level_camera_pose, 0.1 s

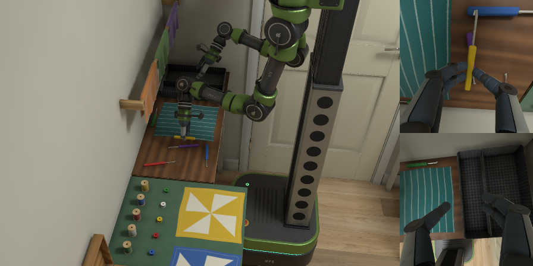R 1 1344 1908, -49 87 7, 13 0 99, 59, tips 0 -39 145, 12 37 147, -12 37 147. L -65 1444 1561, 0 100 0, -12 0 -99, 8, tips 0 19 145, 12 -6 146, -12 -6 146. Base. Camera 1506, 0 68 74, 100 0 0
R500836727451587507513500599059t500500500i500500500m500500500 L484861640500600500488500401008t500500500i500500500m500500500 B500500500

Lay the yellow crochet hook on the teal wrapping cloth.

Ri500501500m500501500 L484861652500600500488500401000t500491497i500507497m500507497
